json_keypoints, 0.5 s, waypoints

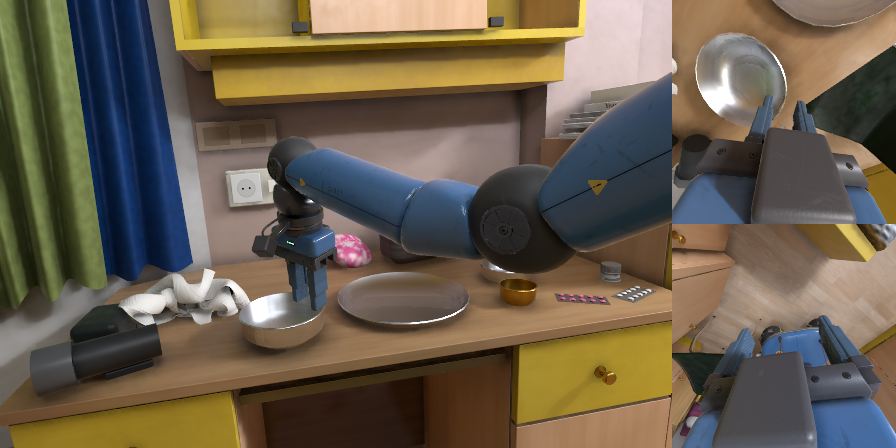R 585 19 759, 0 0 -100, 0 -100 0, 94. L 208 849 822, 15 11 -98, -10 -99 -12, 31. Camera -253 445 1073, 79 58 -21, 58 -81 -7
{"right": {"points": [584.6, 19.2, 878.8, 584.6, 76.2, 758.8, 584.7, -37.8, 758.8]}, "left": {"points": [189.8, 836.7, 940.3, 205.3, 824.0, 819.2, 210.5, 874.8, 825.5]}}

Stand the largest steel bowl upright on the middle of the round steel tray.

{"right": {"points": [584.3, 18.9, 878.0, 584.2, 75.9, 758.0, 584.3, -38.1, 758.0]}, "left": {"points": [193.4, 842.6, 884.7, 208.8, 829.7, 763.7, 214.4, 880.5, 769.9]}}
